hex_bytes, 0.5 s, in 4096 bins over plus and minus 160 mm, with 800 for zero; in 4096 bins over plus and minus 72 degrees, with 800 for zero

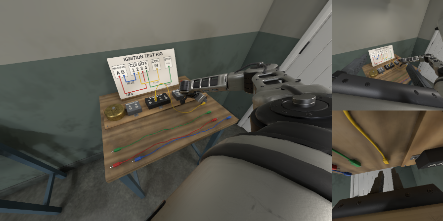R 240 451 554, 67 65 36, -47 1 88, 22. L -224 -44 42, 21 18 96, 96 17 -24, 110. Base. Head -40 45. Camera 502, 0 71 71, 100 0 0

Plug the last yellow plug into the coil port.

90C80A91C7DC7FD7E1CD5800800800800800800000800800800800800
